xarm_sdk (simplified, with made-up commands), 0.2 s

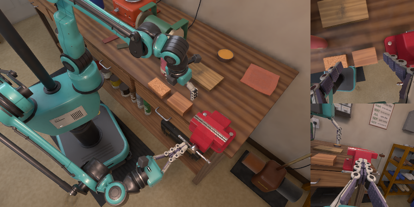R 635 350 109, -6 100 0, 100 6 0, 0. L 431 494 118, -6 25 -97, 97 22 0, 112. Camera 779 168 730, -47 27 -84, 52 85 -2
right.set_servo_cartesian([634.9, 349.9, 108.6, 52.6, -89.9, -139.5])
right.set_gripper_position(0)
left.set_servo_cartesian([431.2, 494.3, 117.9, 179.9, -14.9, 103.0])
left.set_gripper_position(821)

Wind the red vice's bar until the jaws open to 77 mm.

right.set_servo_cartesian([635.0, 349.7, 88.7, 67.8, -89.9, -154.6])
left.set_servo_cartesian([430.9, 494.4, 98.0, 179.9, -14.9, 103.0])
